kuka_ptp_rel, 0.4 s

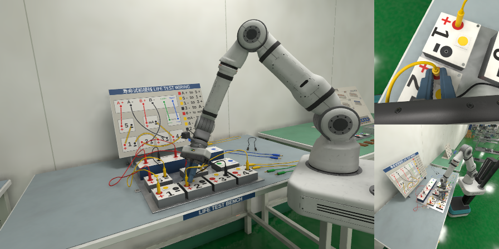R joints -16 35 119 72 35 -136, 502 254 64, 3 58 -81, 100 -5 0, 11. Torso joints 511. Base. Camera 33 874 421, 58 -79 -19, -81 -58 -7

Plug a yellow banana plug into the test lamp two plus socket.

PTP_REL {A1 -0.02, A2 0.01, A3 -0.03, A4 -0.07, A5 0.02, A6 0.07}
GRIP(23.3)
